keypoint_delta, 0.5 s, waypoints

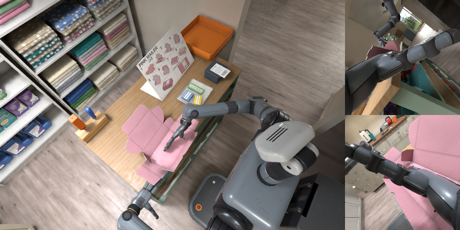R -6 1048 347, 28 49 -83, -94 32 -13, 96, tips 124 2 32, 33 142 97, 6 153 102, -22 144 97. L -200 1144 143, 0 86 52, -63 40 -67, 96, tips 124 -1 32, 33 -143 96, 6 -152 102, -22 -145 95. Base. Camera 1970, -5 88 47, 100 6 0

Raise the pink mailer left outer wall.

R496515503505483498511499497t500499499i500500500r500504495 L496471536566515456521508485t500500500i500499499m500499499r500501502 B500500500
